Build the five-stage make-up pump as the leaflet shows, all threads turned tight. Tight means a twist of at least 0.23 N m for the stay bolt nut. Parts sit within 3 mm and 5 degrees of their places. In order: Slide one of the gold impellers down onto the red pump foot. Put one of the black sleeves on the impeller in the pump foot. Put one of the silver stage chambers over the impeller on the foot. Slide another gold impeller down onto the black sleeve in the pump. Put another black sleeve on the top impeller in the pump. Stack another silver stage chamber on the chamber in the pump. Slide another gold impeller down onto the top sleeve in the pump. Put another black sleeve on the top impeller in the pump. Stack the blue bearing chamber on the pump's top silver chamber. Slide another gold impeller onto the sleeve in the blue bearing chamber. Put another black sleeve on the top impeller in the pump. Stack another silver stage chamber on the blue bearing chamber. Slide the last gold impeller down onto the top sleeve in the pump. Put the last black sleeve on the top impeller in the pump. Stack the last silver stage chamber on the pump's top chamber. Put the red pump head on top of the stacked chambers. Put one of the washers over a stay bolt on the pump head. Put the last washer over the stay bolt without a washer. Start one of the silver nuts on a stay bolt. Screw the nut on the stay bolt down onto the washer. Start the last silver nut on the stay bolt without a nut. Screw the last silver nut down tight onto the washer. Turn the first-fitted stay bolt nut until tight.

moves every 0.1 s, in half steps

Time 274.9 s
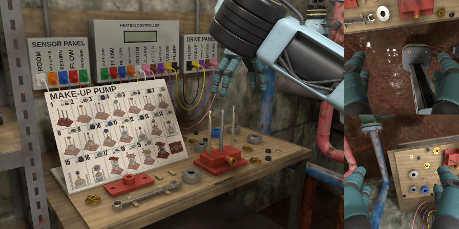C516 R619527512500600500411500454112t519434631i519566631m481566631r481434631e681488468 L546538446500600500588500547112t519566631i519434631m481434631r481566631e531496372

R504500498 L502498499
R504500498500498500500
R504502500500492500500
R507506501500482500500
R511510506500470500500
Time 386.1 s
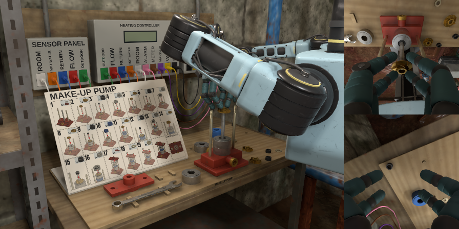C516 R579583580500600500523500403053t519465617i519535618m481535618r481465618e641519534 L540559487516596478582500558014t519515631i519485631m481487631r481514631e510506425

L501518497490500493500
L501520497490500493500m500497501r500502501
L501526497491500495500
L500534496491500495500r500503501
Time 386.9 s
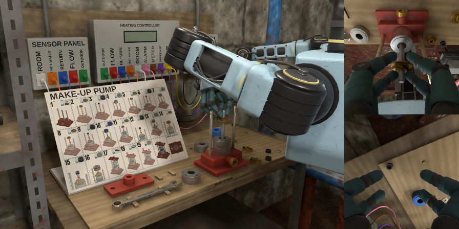C516 R579583580500600500523500403053t519465617i519535618m481535618r481465618e641519534 L540569487522592469582500558014t519515631i519485631m481486630r481513630e511513429

L502580495r500505503e493534505
L501574493e495528504
L501564493m500494502r500506503e495528502
L501554493m500494502r500507503
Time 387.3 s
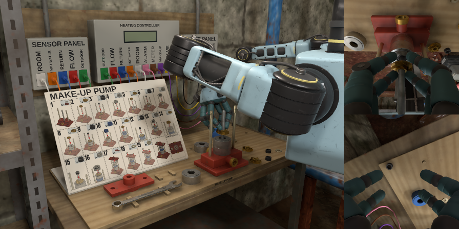C516 R579583580500600500523500403053t519465617i519535618m481535618r481465618e641519534 L540579487522592468582500558014t519515631i519485631m481486631r481513630e511517430

L501546493m500494503r500507504
L501542493m500493503
Lr500508504
hold
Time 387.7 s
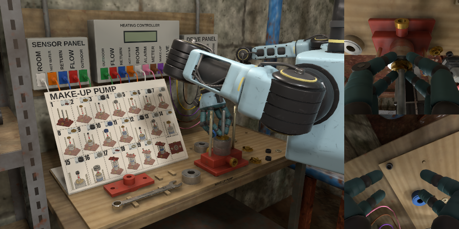C516 R579583580500600500523500403053t519465617i519535618m481535618r481465618e641519534 L540583487522592469582500558014t519515631i519485631m481486630r481513630e510519430

Lm500492503
Lr500509504
L501518493
L501510493m500491504r500510504
L501504493
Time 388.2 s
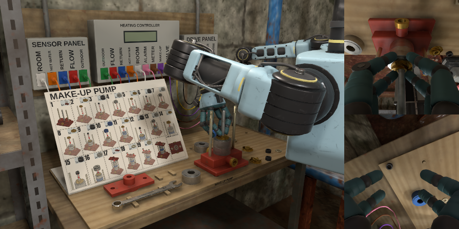C516 R579583580500600500523500403053t519465617i519535618m481535618r481465618e641519534 L540582487522592468582500558014t519515631i519485631m481486631r481513631e510519430

L501500493r500511504
L502500495m500490503
Lr500510503
hold
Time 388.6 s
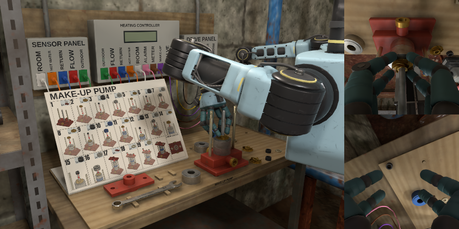C516 R579583580500600500523500403053t519465617i519535618m481535618r481465618e641519534 L540582486522592469582500558014t519515631i519485631m481478634r481517633e510519430

Lm500503499r500507501
Lm500506498
Lm500507497r500506500
Rt500498502i500502502m500502502r500498502
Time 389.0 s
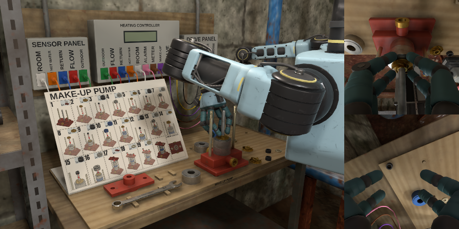C516 R579583580500600500523500403053t519465618i519535618m481535618r481465618e641519534 L540582486522593469582500558014t519515631i519485631m481482632r481519632e510518430

Rt500491508i500509508m500509508r500491508 Lr500504500
Rt500480512i500520512m500520512r500480512 L501502497r500503501
Rt500477512i500525512m500524512r500475512 Lm500503499r500502501
Rt500481507i500522507m500522507r500478507 Lr500501501
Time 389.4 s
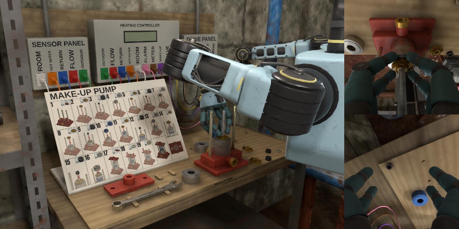C516 R579583580500600500523500403088t518447629i519551629m481552629r481448629e641519534 L540582486522593469582500558014t519515631i519485631m481482632r481519632e510518430

Rt500489502i500515502m500514502r500486502 Lm500504499
Rt500493500i500507500r500493500 Lm500505499r500500501
Lr500499500
hold
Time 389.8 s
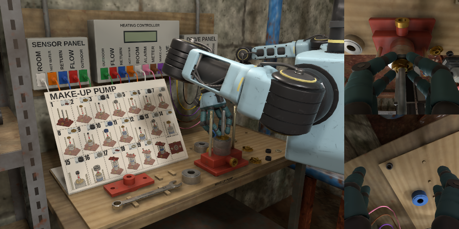C516 R579583580500600500523500403112t518434631i519566631m481566631r481434631e641519534 L540582486522593469582500558014t519515631i519485631m481482632r481518632e510518430

R500510504500502500500t500512500i500488500m500488500r500513500 L496490502t500508500i500492500m500498498r500507499
R498528516r500513500 L490472511m500497498
R498548529499502498500i500489500m500488500r500512500 L478452520m500496499
R496562541500502500500t500509499i500490499m500489499r500511499 L470440526503496501500i500497500m500496500r500501500
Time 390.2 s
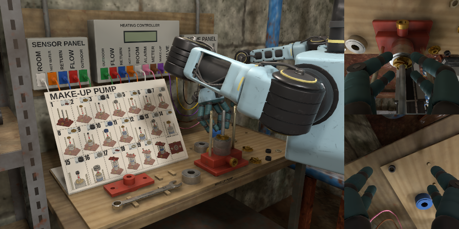C516 R579588583500600500522500402092t518446632i519554632m481553631r481446631e639520535 L538577489521593469582500558029t519522631i519478631m481480630r481525631e511517430

R496564541t500510500i500489500m500489500r500511500 L452442515503486503500m500497501
R493558534t500511500i500489500m500488500r500512500 L428450494510472507500r500498500
R494542522502498499500t500511500i500489500m500488500r500512500 L410458463512454512500
R497524508t500511500i500489500m500488500r500512500 L404462431515438515500e417450390
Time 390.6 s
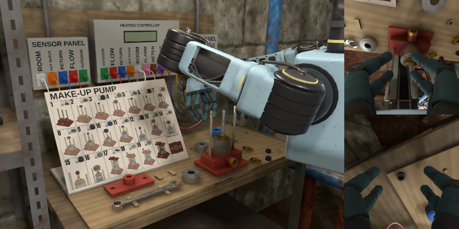C516 R578597589500600499522499402067t518459631i519542631m481540631r481460631e631525536 L526569488522595478570500571029t519523631i519477631m481478631r481523631e507513426

Rt500511500i500489500m500488500r500512500 L408464405514426518500e418442363
Rt500512500i500489500m500488500r500512500 L417466390512418519500
Rt500512500i500488500m500488500r500512500 L424468385509416520500
Rt500506500i500488500m500495500r500505500 L425468384506414519500
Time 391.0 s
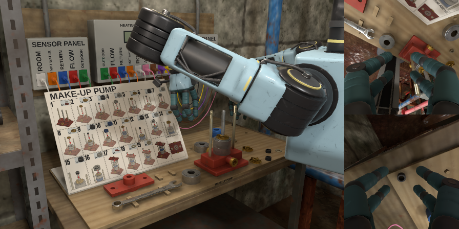C516 R578598589500600500522500403040t518473632i519529632m481527631r481473631e630525536 L512564471517598495531500595029t519523631i519477631m481477631r481523631e495504401

Rt500506500i500494500m500495500r500505500 L423470383503416521500
Rt500502499i500498499m500498499r500502499 L423468383500416520500
Rt500508498i500491497m500489497r500511497 L424470385498418520500e504482378
Rt500502500i500498500m500497500r500503500 L428470390495420519500
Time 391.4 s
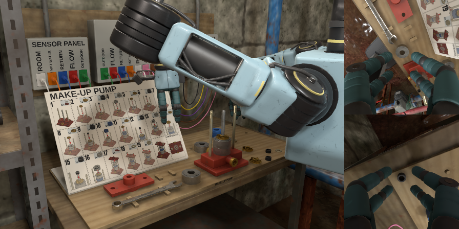C516 R578598589500600500522500403031t518477631i519524631m481524630r481476631e630525536 L500559455508600502489499599029t519523631i519477631m481477631r481523631e492500377

Rt500506499i500490498m500492498r500508498 L440474402494430516500
Rt500498501i500502501m500502501r500498501 L453478422494446511500
L469486448494464507500
Ri500504501
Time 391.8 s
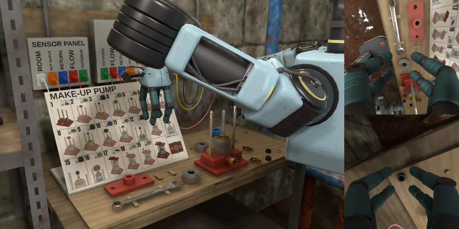C516 R578598589500600500522500403026t518478631i519521631m481521630r481479630e630525536 L491555440500600501455499589029t519523631i519477631m481477631r481523631e494500364

hold
hold
L501500497
hold
R501500497
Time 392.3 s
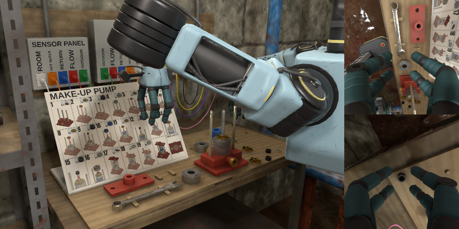C516 R578598589500600500522500403028t518478631i519522631m481522631r481478631e630525536 L490555440500600500453500588029t519523631i519477631m481477631r481523631e494500363

R501510497
R504522498501500502500
R504532498
R504538498
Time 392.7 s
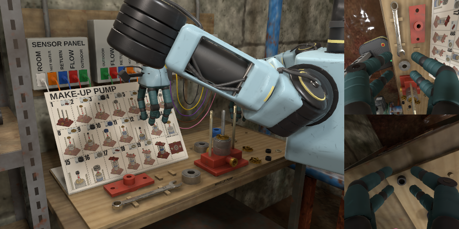C516 R578602589500600500522500403028t518478631i519522631m481522631r481478631e630527536 L490555440500600500453500588029t519523631i519477631m481477631r481523631e494500363

R502536499
R502532499
R501520497
hold
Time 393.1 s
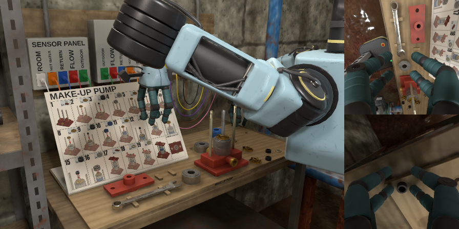C516 R578607590500600500522500403028t518478631i519522631m481522631r481478631e629529536 L490555440500600500453500588029t519523631i519477631m481477631r481523631e494500363

hold
hold
Rm500492500r500508500
R499498498m500490501r500510501
Rm500490501r500510501
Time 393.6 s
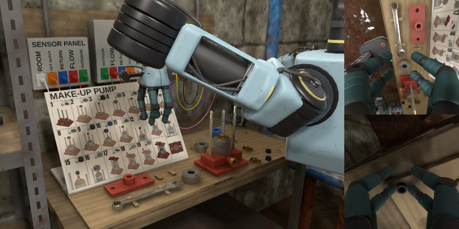C516 R578607589500600500522500403028t518478631i519522631m481517631r481483631e629529536 L490555440500600500453500588029t519523631i519477631m481477631r481523631e494500363

Rm500490500r500510500
Rm500488499r500512499
Rm500487498r500513498
Rm500486497r500514497
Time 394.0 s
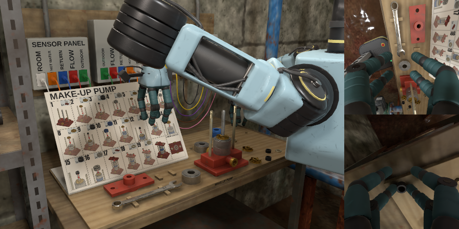C516 R578607589499600500522500403028t518478631i519522631m481515634r481484634e629529536 L490555440500600500453500588029t519523631i519477631m481477631r481523631e494500363

hold
hold
R499482494500498500500
R495462485499492498500
R483440457499476498500
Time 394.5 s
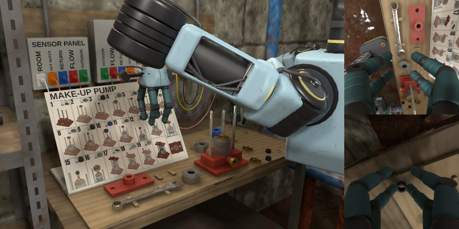C516 R578604588500600500525500403028t518478631i519522631m481515635r481484635e630528536 L490555440500600500453500588029t519523631i519477631m481477631r481523631e494500363

R472430427499456498500
R460428398500440500500e533458495
R453430383500430500500
R447432375500426500500
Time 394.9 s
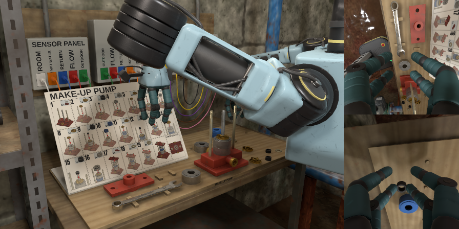C516 R572593575500600501551501414028t518478631i519522631m481515635r481484635e636522535 L490555440500600500453500588029t519523631i519477631m481477631r481523631e494500363

R447432373497424499500
R444432372497424499500
R445432369497424499500
R444432367498424501500
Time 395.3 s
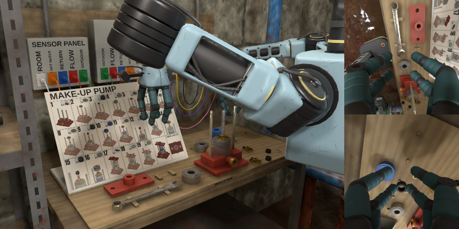C516 R561581552500600500585500447028t518478631i519522631m481515635r481484635e636517535 L490555440500600500453500588029t519523631i519477631m481477631r481523631e494500363

R445432365497424499500e465464494
R443434365497424499500e450460491
R442434366497424499500
R440434367497424499500
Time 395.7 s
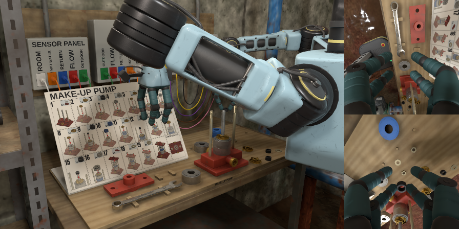C516 R552570530501600500599500488028t518478631i519522631m481515635r481484635e629511533 L490555440500600500453500588029t519523631i519477631m481477631r481523631e494500363

R441434364498424501500
R444436363498426501500
R452440360498428501500e422462471
R464448357497432499500e425464467
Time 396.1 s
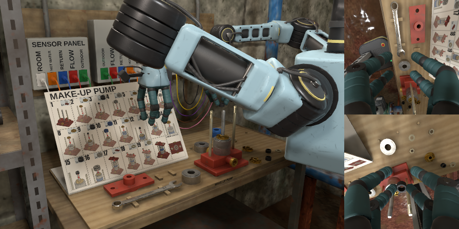C516 R543560508501600501595499530028t518478631i519522631m481515635r481484635e617505530 L490555440500600500453500588029t519523631i519477631m481477631r481523631e494500363

R476458360497436499500e433468466
R485474382497448499500
R493488409498462501500
R498498446496478502500
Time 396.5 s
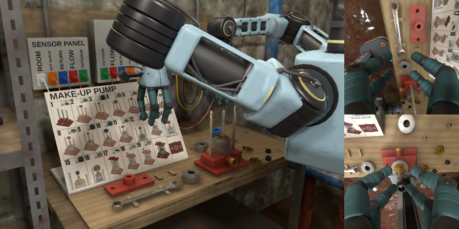C516 R540555489501600501583499556028t518478631i519522631m481515635r481484635e608500525 L490555440500600500453500588029t519523631i519477631m481477631r481523631e494500363

hold
R503500492
hold
hold
hold
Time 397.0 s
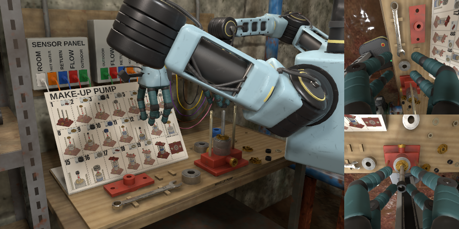C516 R540556487500600499582500558028t518478631i519522631m481515635r481484635e606500524 L490555440500600500453500588029t519523631i519477631m481477631r481523631e494500363

hold
hold
R503500501
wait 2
R503508501
R503516503503500501500
R505526502
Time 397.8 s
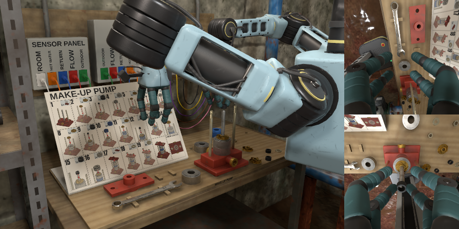C516 R540557487500600500582500558028t518478631i519522631m481515635r481484635e607501525 L490555440500600500453500588029t519523631i519477631m481477631r481523631e494500363

R504528500
R504528498497500499500
R503524501494500496500
R501522502487500490500
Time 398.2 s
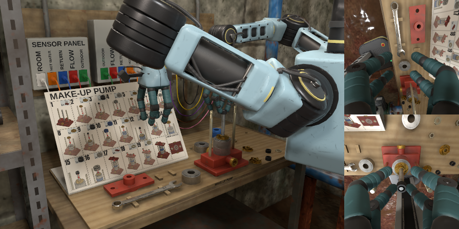C516 R540562487501600499582500558028t518478631i519522631m481515635r481484635e606503526 L490555440500600500453500588029t519523631i519477631m481477631r481523631e494500363

R500520504481500486500
R500522504475500483500
R500520504475500483500
R500520504474500481500
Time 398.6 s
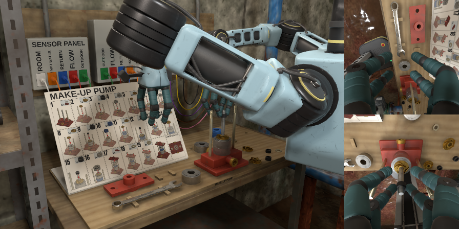C516 R540565488509599488582500558028t518478631i519522631m481515635r481484635e604507527 L490555440500600500453500588029t519523631i519477631m481477631r481523631e494500363

R499520503475500483500
R500522504475500483500
R501524502478500485500
R503538501485500491500
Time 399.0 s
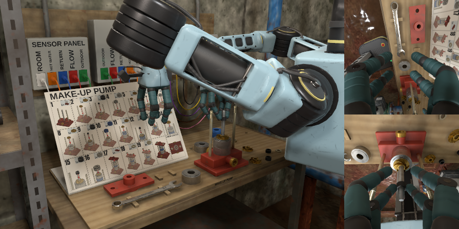C516 R540569488520594473582500558028t518478631i519522631m481515635r481485635e601513527 L490555440500600500453500588029t519523631i519477631m481477631r481523631e494500363

R504552498
R504556498e492520501
R504548498500500500500
R504540498
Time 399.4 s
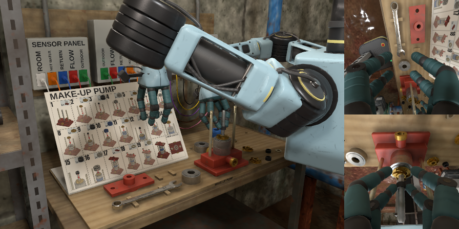C516 R540577488522593470582500558028t518478631i519522631m481515635r481485635e600517528 L490555440500600500453500588029t519523631i519477631m481477631r481523631e494500363

R504532498
hold
hold
R504502498
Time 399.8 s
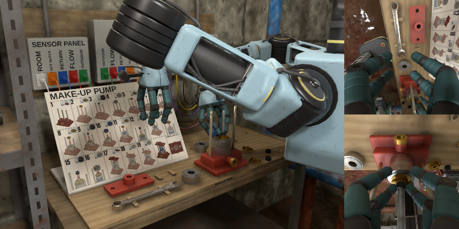C516 R540581488522593470582500558028t518478631i519522631m481514635r481485635e600518528 L490555440500600500453500588029t519523631i519477631m481477631r481523631e494500363

hold
hold
Rm500510500r500493500
Rm500513500r500489500
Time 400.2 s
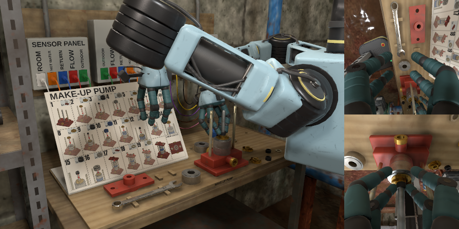C516 R540581488522593470582500558028t518478631i519522631m481514635r481484635e600518528 L490555440500600500453500588029t519523631i519477631m481477631r481523631e494500363

Rr500487500
Rm500508499r500492499
Rm500500498r500500498
Rm500497497r500504497
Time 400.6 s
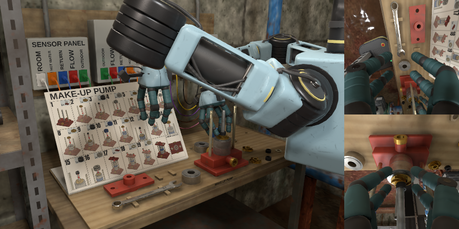C516 R540581488522593470582500558028t518478631i519522631m481526634r481474634e600518528 L490555440500600500453500588029t519523631i519477631m481477631r481523631e494500363

hold
Rr500502498
Rm500499499
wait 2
R491482515t500489500i500511500m500511500r500489500
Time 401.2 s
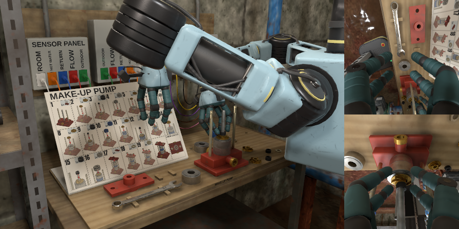C516 R540581488522593470582500558028t518478631i519522631m481523631r481477631e600518528 L490555440500600500453500588029t519523631i519477631m481477631r481523631e494500363

R482466530t500485500i500515500m500515500r500485500
R476456545i500514500
R481460556503502503500
R494482577507504506500
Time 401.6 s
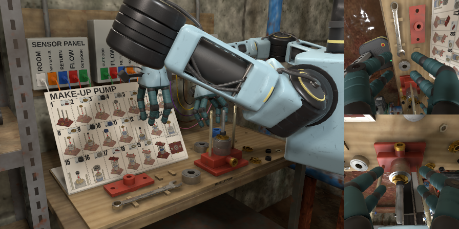C516 R536575496521593470582500557057t518463631i519536631m481536631r481464631e599517527 L490555440500600500453500588029t519523631i519477631m481477631r481523631e494500363

R512506597513506510500
R525528618518506512500
R533538630521508513500
R533544636523508514500e555508522
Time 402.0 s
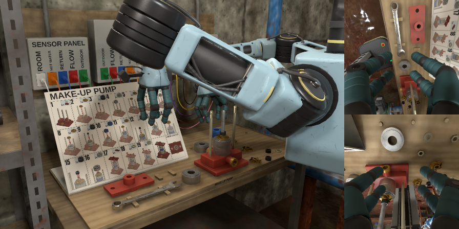C516 R539579515514597478584500554058t518463631i519537631m481537631r481463631e607518531 L490555440500600500453500588029t519523631i519477631m481477631r481523631e494500363

R533544636523508514500e552510519
R533546636523508514500e548512516
R535546635523508512500e543518514
R534546633523508512500e540518511
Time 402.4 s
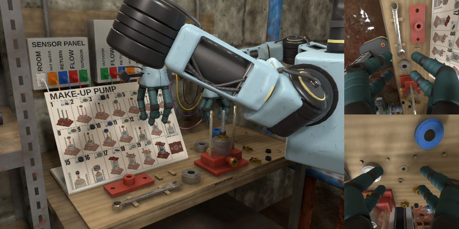C516 R543586536506599488586500550058t518463631i519537631m481537631r481463631e615520534 L490555440500600500453500588029t519523631i519477631m481477631r481523631e494500363

R533546625523508512500e530516509
R526544600517506510500e520518506
R520542570514504507500
R512528536
